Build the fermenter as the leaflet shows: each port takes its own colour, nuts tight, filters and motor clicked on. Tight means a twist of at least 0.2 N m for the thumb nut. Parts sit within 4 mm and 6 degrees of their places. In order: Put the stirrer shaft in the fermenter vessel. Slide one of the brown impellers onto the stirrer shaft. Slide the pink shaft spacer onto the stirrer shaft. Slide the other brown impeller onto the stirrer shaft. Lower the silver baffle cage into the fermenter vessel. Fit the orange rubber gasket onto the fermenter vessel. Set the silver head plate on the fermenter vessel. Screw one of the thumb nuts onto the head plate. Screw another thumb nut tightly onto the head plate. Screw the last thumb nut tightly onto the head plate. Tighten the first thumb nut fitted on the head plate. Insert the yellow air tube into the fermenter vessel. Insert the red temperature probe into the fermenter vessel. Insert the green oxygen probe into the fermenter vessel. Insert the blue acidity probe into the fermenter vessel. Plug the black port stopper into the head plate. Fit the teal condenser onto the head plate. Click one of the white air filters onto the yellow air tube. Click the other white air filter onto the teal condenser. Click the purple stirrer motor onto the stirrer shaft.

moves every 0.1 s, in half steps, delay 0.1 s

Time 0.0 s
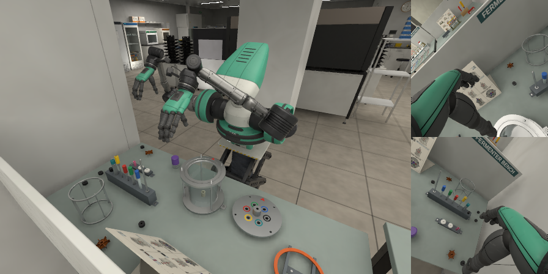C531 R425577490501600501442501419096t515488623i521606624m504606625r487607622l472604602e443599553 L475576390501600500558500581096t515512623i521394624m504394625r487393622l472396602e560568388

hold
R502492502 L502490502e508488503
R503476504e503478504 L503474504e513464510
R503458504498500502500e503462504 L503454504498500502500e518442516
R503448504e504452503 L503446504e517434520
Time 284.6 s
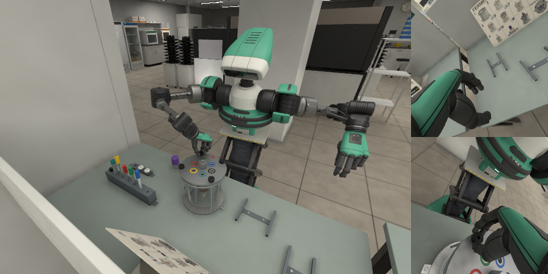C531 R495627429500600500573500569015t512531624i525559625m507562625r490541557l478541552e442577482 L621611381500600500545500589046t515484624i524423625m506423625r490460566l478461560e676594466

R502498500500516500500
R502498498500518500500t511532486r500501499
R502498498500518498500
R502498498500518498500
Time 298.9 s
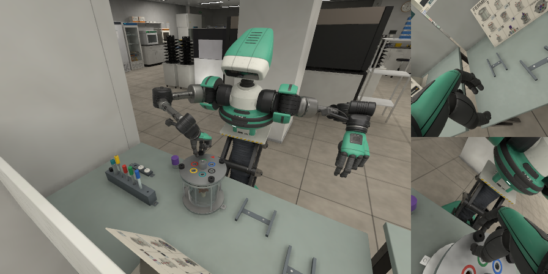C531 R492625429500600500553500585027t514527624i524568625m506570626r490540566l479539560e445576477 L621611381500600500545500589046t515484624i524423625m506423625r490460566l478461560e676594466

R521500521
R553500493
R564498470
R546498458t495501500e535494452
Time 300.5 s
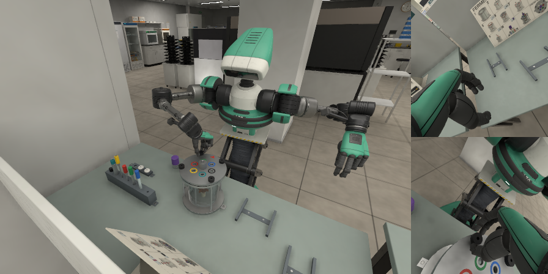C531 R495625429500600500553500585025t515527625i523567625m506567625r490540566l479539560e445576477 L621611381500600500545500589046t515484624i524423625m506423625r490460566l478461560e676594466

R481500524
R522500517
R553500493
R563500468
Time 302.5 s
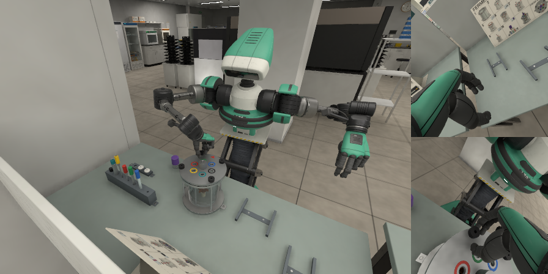C531 R495625426500600500553499585028t514527624i524572626m506568626r490540566l479539560e447577474 L621611381500600500545500589046t515484624i524423625m506423625r490460566l478461560e676594466

R483502540i500496499
R521500523i500499500
R553498493
R563498468e533496452
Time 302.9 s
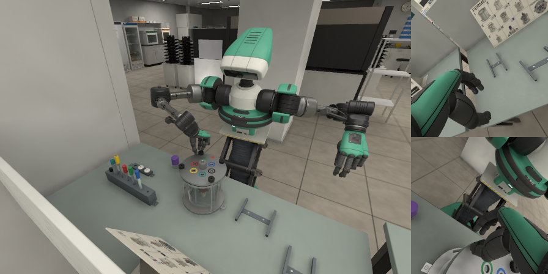C531 R493625433500600500553500585025t515527625i524566625m506567625r490540566l479539560e442576481 L620611381500600500545500589046t515484624i524423625m506423625r490460566l478461560e676594466

R546500456t495501499e535494452
R522500458
R478500481t497503499
R451498504t500501500
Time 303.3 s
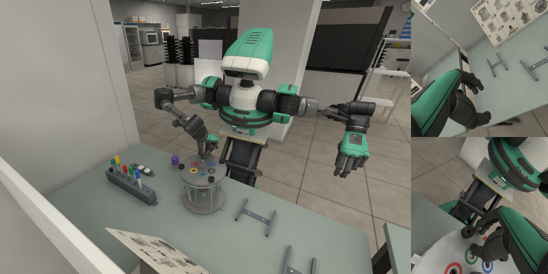C531 R500625425500600501553500585025t515527624i524566625m506567625r490540566l479539560e449576472 L621611381500600500545500589046t515484624i524423625m506423625r490460566l478461560e676594466

R465498522
R491500525
R504500515i500495499
R503500504
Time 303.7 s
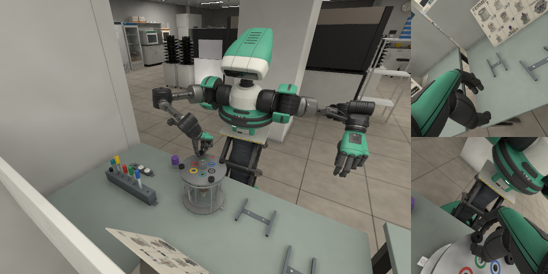C531 R495625429500600500553500585025t515527624i524567626m506567625r490540566l479539560e446576476 L621611381500600500545500589046t515484624i524423625m506423625r490460566l478461560e676594466

Ri500500499
Ri500501500
Rt500497500i500503500m500503500
hold
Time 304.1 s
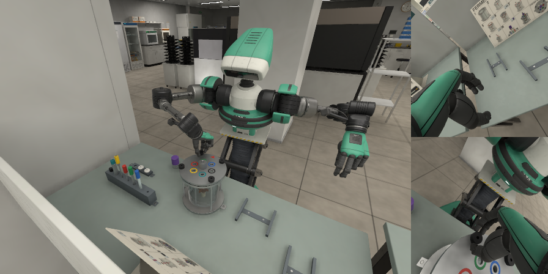C531 R495625429500600500553500585025t515527624i524567625m506567625r490540566l479539560e445576477 L621611381500600500545500589046t515484624i524423625m506423625r490460566l478461560e676594466

Ri500502500
hold
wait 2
R500498502500504500500
R500498500500528500500e487496521
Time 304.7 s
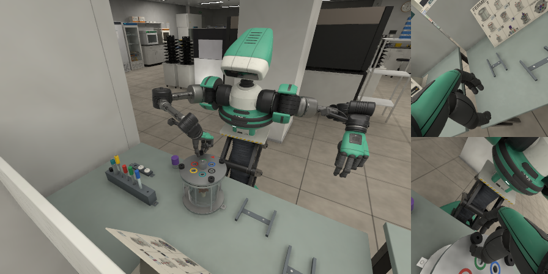C531 R495625429500600500553500585030t515524624i524569625m506570625r490540566l479539560e445576477 L621611381500600500545500589046t515484624i524423625m506423625r490460566l478461560e676594466

R500498500500556500500
R500498500500570500500
R500500502500566498500e473498549
R500498500498542498500
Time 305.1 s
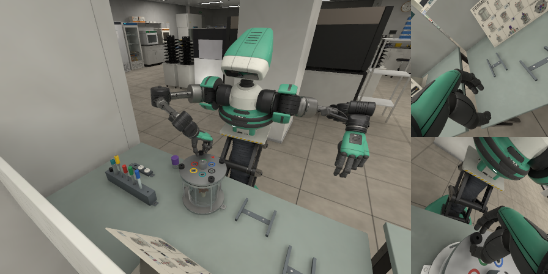C531 R496625429499600500578500563030t515524624i524569625m506570625r490540566l479539560e441576483 L621611381500600500545500589046t515484624i524423625m506423625r490460566l478461560e676594466

R500498500
hold
hold
Rt500503500i500498500m500497500
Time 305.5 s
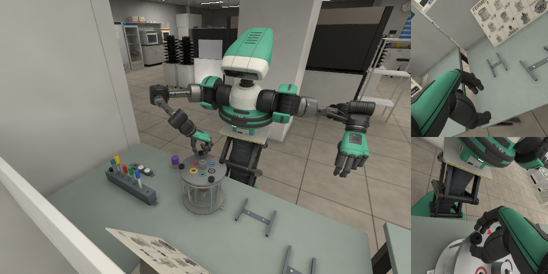C531 R496625429500600500588500547030t515524624i524569625m506570625r490540566l479539560e439576488 L621611381500600500545500589046t515484624i524423625m506423625r490460566l478461560e676594466

Rt500505500i500496500m500495500
R498500500t500505500i500496500m500495500
Rt500505500i500496500m500495500
Rt500499500i500496500m500495500
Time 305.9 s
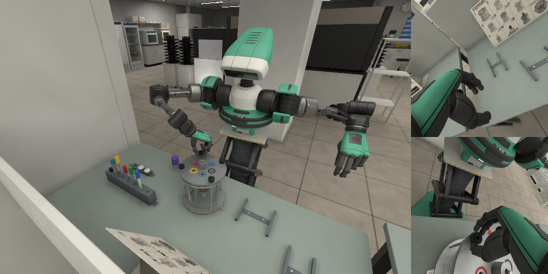C531 R495625429500600500588500547023t515528624i524566625m506565625r490540566l479539560e439576488 L621611381500600500545500589046t515484624i524423625m506423625r490460566l478461560e676594466

Ri500496500m500495500
Ri500495500m500500499
Rt501507498i499498499m500497498
Rt502518495i498494497m500492496r500500498l500500498
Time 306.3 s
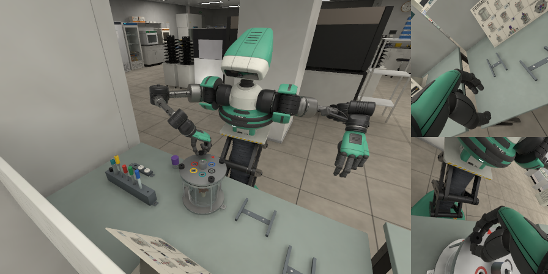C531 R496625429500600500588500548021t515527625i524562626m506563625r490540566l479539560e439576488 L621611381500600500545500589046t515484624i524423625m506423625r490460566l478461560e676594466

Rt502522494i498492497m500490496r500500497l501500497
Rt501520494i499491497
Rt501518494m499490496r500500497l501501497
R500498500500494500500r500500497
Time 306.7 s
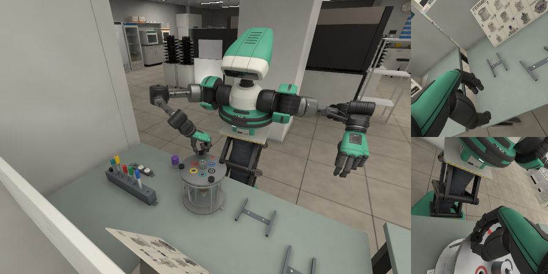C531 R495625429500600500588500547017t515530624i524562625m506562625r490540563l479539557e439576488 L621611381500600500545500589046t515484624i524423625m506423625r490460566l478461560e676594466

R500498502500464500500l500500498
R500498502500432502500r500500497l500500498
R502496502502416502500e536494440
R502496500502414502500r500501497l500501498
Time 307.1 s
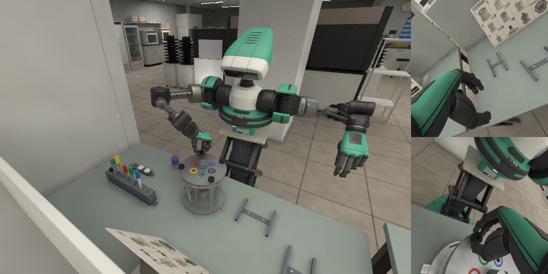C531 R495625429500600500568500574017t515530624i524562625m505562625r490540560l479540554e442576482 L621611381500600500545500589046t515484624i524423625m506423625r490460566l478461560e676594466

R500496502500414502500t501521493i498490497m500489495l500501498e539472453
R500494502500412500500t501523492i498489496m500488495r500501498e541444461
R500494502500412502500t501526490i498487495m500486494r500501499l500501498e547422468
R500494500500412502500r500501499e544430475
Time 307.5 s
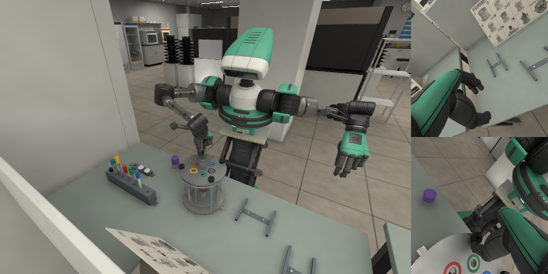C531 R495625429501600500510500599016t515530624i524561625m505562625r490541557l478541552e450570472 L621611381500600500545500589046t515484624i524423625m506423625r490460566l478461560e676594466

R500492500500414502500i498488496r500501499e538442485
R500492500500420502500r499501499e527456493
R500492502500448502500e514476498
Re506488501
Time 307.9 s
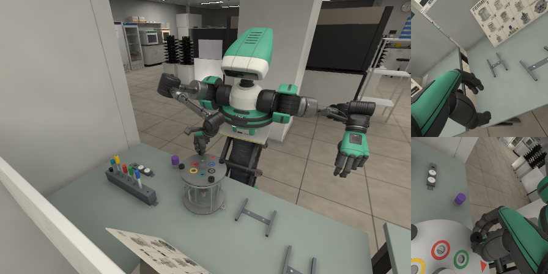C531 R495625429500600500453500588016t514530624i525561625m505562625r490542556l478542551e458558469 L621611381500600500545500589046t515484624i524423625m506423625r490460566l478461560e676594466

hold
R500492500500500500500
hold
hold
Rt502520493i498491497m500490495r500501500
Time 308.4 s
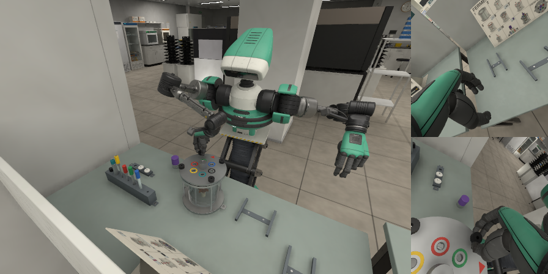C531 R495625429500600500449500586016t514530624i525561625m505561625r490542556l478542551e459557468 L621611381500600500545500589046t515484624i524423625m506423625r490460566l478461560e676594466

Rt501507498i499497499m500496498
Rt500499500i500501500m500501500r500499500
Rt500499500i500501500m500501500r500499500
Rt500498500i500502500m500501500
Rt500498500i500502500m500501500
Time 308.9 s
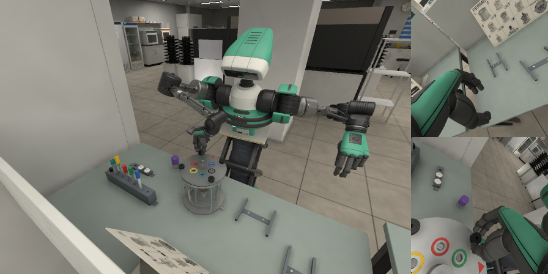C531 R495624429500600500450500586020t514528624i525563625m505564626r490542556l478542551e459557469 L621611381500600500545500589046t515484624i524423625m506423625r490460566l478461560e676594466

Rt500495500i500506500m500506500r500500501l500499501
Rm500505499r500498503l501497503
Rt501498500i499504500m501504499r500499506l500499504
Rr500499504l501499503
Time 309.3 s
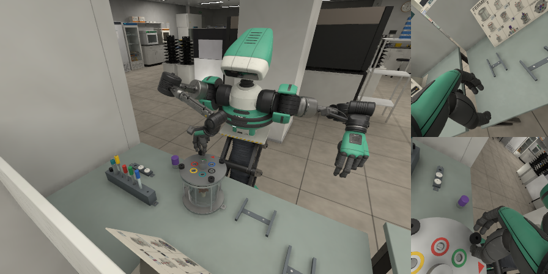C531 R495624429500600500450500586030t514524624i525568625m505569625r490540558l478540553e459557469 L621611381500600500545500589046t515484624i524423625m506423625r490460566l478461560e676594466

Rr500500503l501500505
Rr500500502
R500500502500508500500r500500502l500500504
R500504502500544500500r500500502
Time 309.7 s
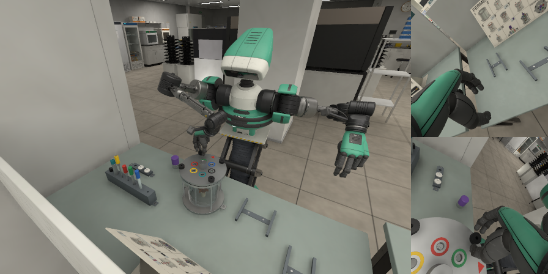C531 R495624429500600500450500587030t515524624i524569625m506570625r490540563l479539558e459557469 L621611381500600500545500589046t515484624i524423625m506423625r490460566l478461560e676594466

R500508500500584498500r500500502e483514510
R498506500500606498500r500500502e475512519
R498500500500610498500
R500500500500610498500r500500501e460506543
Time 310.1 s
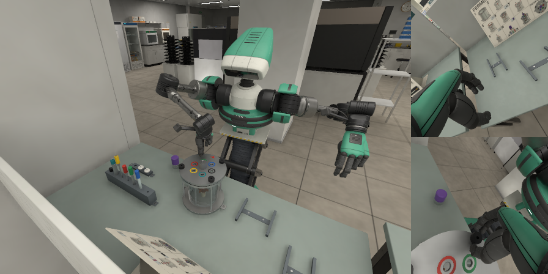C531 R495625429500600500509500600030t515524624i524569625m506570625r490540565l478539559e456559470 L621611381500600500545500589046t515484624i524423625m506423625r490460566l478461560e676594466

R500498500498610498500
R500498500498610500500
R500500500498602498500
R500498500498564498500
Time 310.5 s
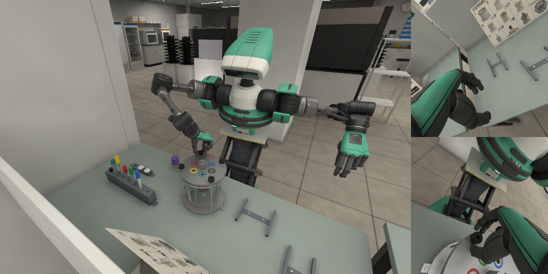C531 R495625429499600500577500563030t515524624i524569625m506570625r490540566l478539559e446561481 L621611381500600500545500589046t515484624i524423625m506423625r490460566l478461560e676594466

R500498500500524498500
hold
hold
R500498500498500500500
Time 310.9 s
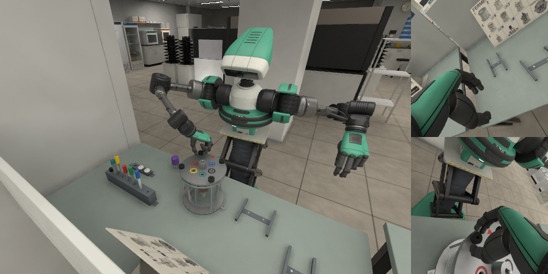C531 R495625429500600501588500548030t515524624i524569625m506570625r490540566l478539559e442562487 L621611381500600500545500589046t515484624i524423625m506423625r490460566l478461560e676594466

hold
Rt500504500i500495500m500496500
R500500502
Rt500504500i500495500m500496500
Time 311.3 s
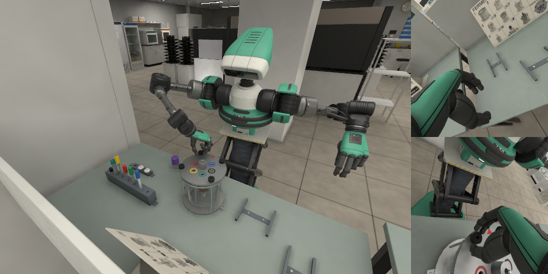C531 R495625429500600500588500547026t515526624i524567625m506568625r490540566l478539559e442562488 L621611381500600500545500589046t515484624i524423625m506423625r490460566l478461560e676594466

Rt500503500i500495500m500496500
Rt500503500i500495500m500496500
Rt500499500i500499500m500496500
Rt500504499i499497499m500498499
Rt501515495i499492497m499494497r500500498l501500498
Rt502521493i498489496m499492496r500500497
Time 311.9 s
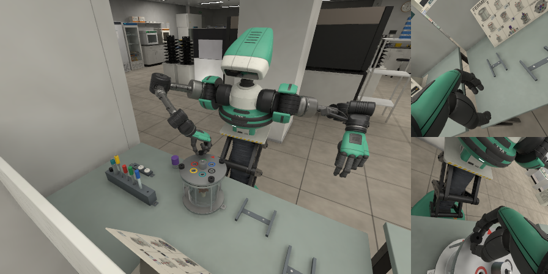C531 R495625429500600500588500547019t515528624i524562626m506563625r490540566l478539559e442562488 L621611381500600500545500589046t515484624i524423625m506423625r490460566l478461560e676594466

Rl501500497
Rt502518494i498490497m500492497r500500497
Rt502518495r500500497l501500498
R502498500500482500500l500500498
R500498500500448500500r500500497l500500498
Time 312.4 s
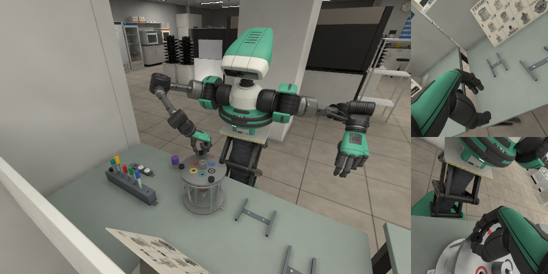C531 R495625429500600500588500547017t515530624i524561625m506562624r490540562l479539556e442562488 L621611381500600500545500589046t515484624i524423625m506423625r490460566l478461560e676594466

R500498500500422502500
R502496500502412502500t501518494r500501497l500501498e538498442
R502496502502412502500t501519493i498489496l500501498
R500496502500414502500t501522492i498488496m500490496l500501498e536494456
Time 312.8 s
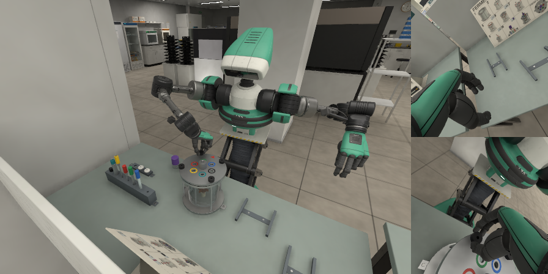C531 R495625429500600500555500583017t516530624i524562625m506562625r490540559l479540554e448563478 L621611381500600500545500589046t515484624i524423625m506423625r490460566l478461560e676594466

R500496502500414500500t502525491i498486495m500489495r500501499
R500496502502412502500t503526490m500488495l500501499e530490470
R500498500500412502500r500501499
R502496500500412502500r499501499l500501499e530466486
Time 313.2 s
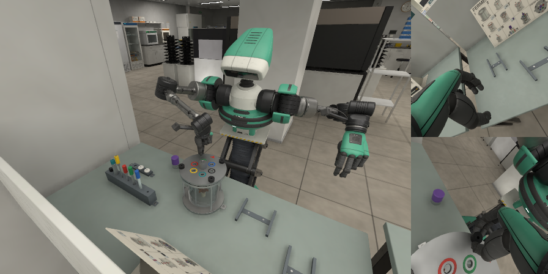C531 R495624429501600500494500600016t514531624i524561625m506562625r490541557l478541552e454562470 L621611381500600500545500589046t515484624i524423625m506423625r490460566l478461560e676594466

R502498500500432502500
R500498500500466502500e512478500
hold
Rt503518494i497490496m499491496r500501499
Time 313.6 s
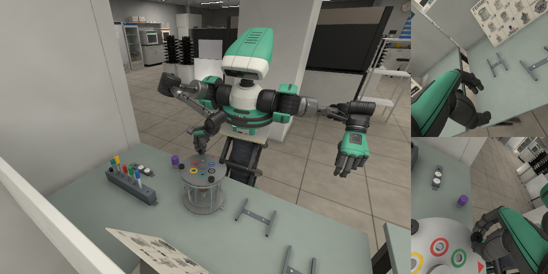C531 R495624429500600500450500586016t514531624i525561625m506563625r490542556l478542551e458557469 L621611381500600500545500589046t515484624i524423625m506423625r490460566l478461560e676594466

Rt503517495
R500490500m500492497
R500478502
R500468502
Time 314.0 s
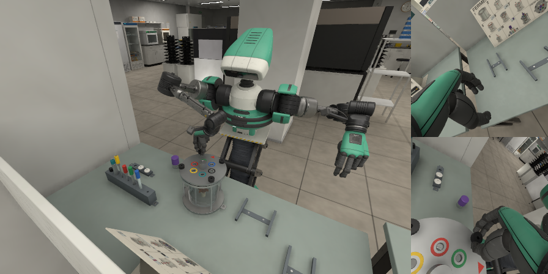C531 R495623429500600500449500586017t515530624i524561625m506562625r490543555l478542551e459557469 L621611381500600500545500589046t515484624i524423625m506423625r490460566l478461560e676594466

R500466500
R500474500
hold
hold
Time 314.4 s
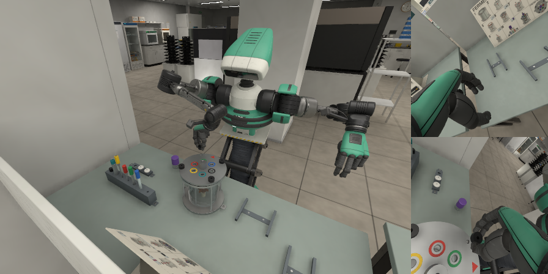C531 R495617429500600500450500586017t515530624i524561625m506562625r490543555l478542551e458554470 L621611381500600500545500589046t515484624i524423625m506423625r490460566l478461560e676594466

hold
hold
R500514500
R500530500e503508492
R500536500
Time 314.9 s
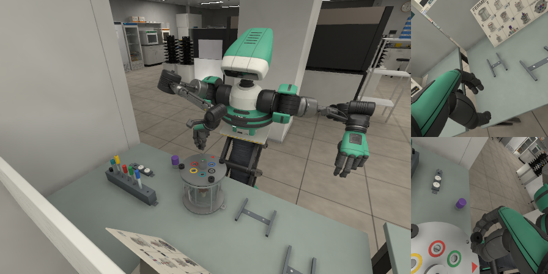C531 R495618429500600500450500586017t515530624i524561625m506562625r490543555l478542551e458555470 L621611381500600500545500589046t515484624i524423625m506423625r490460566l478461560e676594466

R500530500
R500522502
R500516502
Rt502519494i499491498
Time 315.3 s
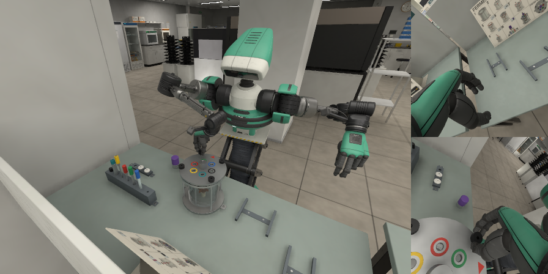C531 R495625429500600500450500586017t515530624i524561625m506562625r490543555l478542551e458557469 L621611381500600500545500589046t515484624i524423625m506423625r490460566l478461560e676594466

Rt502522492i498490497m499492497
R500504502t502525491i498488496m499491496
Rt503527489i497487495m499489495
R500504502500506500500i498486495
R500504502500540500500m500490496e498504500
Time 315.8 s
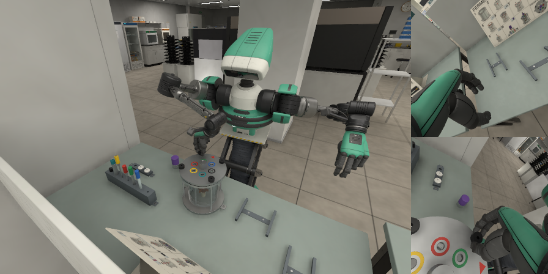C531 R495625429500600500450500586016t515530624i524561625m505561624r490543555l478542551e458558468 L621611381500600500545500589046t515484624i524423625m506423625r490460566l478461560e676594466

R502504502500578498500t502526490
R500504502500596498500e480512514
R500504502500598498500
R502504502500600498500e465510534
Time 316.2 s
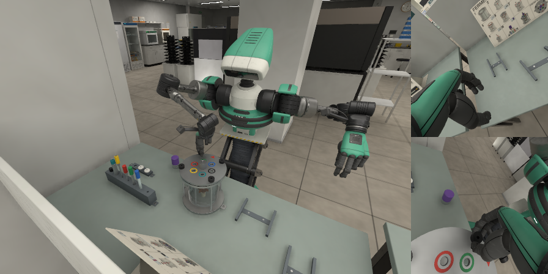C531 R495625429500600500493500600015t515531624i525560625m506561624r490543555l478542551e456559470 L621611381500600500545500589046t515484624i524423625m506423625r490460566l478461560e676594466

R502504502500594498500
R502504502500560498500e476504527
hold
hold
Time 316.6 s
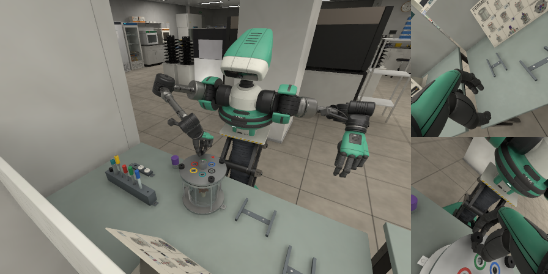C531 R495625429500600500551500586015t514531624i525560625m506561624r490543555l478542551e450560477 L621611381500600500545500589046t515484624i524423625m506423625r490460566l478461560e676594466

Rt505526490
R506504499t504520493i497490496m500492497
R522502483t501507498i499497499m500497499
R540502471t499500500i500501500m500501500
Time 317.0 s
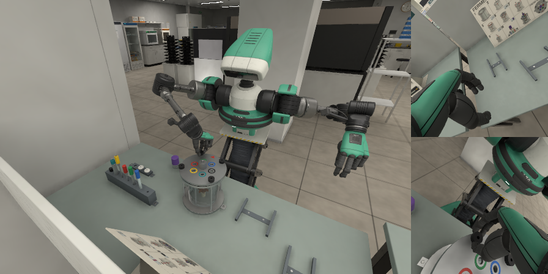C531 R495625429500600500552500585015t515531624i525560625m506561624r490543555l478542551e449560477 L621611381500600500545500589046t515484624i524423625m506423625r490460566l478461560e676594466

R538502489t496498500m500503500e514498484
R516502518t497496500i499498499m500505501e494488513
R474498541t500495501i500504500m500505501r500499502l500499501
R444498543i499505500r500498506l501497503
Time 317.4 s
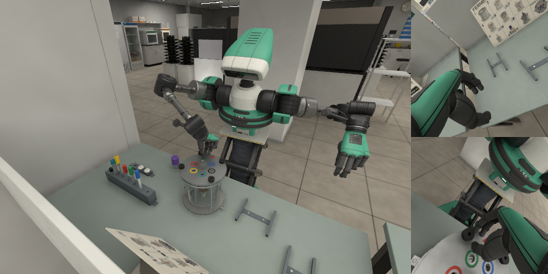C531 R501626428500600500552500585018t514530624i525562625m506563624r490543555l478542551e452560474 L621611381500600500545500589046t515484624i524423625m506423625r490460566l478461560e676594466

R436500524l501498505
R452502500t510507500
R492500469r500500502l500500503e515500478
R530498454t501501500r500500502l500500503e535496452
